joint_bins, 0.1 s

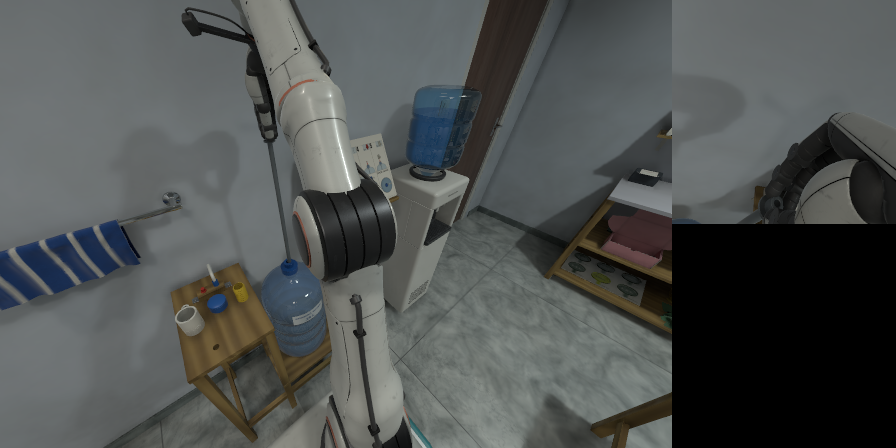R joints 13 12 45 -38 104 -26, 615 -130 540, 0 -1 -100, 93 -37 0, 5, tips 22 52 176, 34 82 178, 9 76 178, -15 61 79, -31 59 72. Torso joints 396. Base. Camera 11 104 698, 64 -48 -60, -60 -80 0

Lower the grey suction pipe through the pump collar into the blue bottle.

128 129 126 127 129 127 0 128 128 128 128 128 128 128 128 128 128 128 128 128 128 128 128 128 128 128
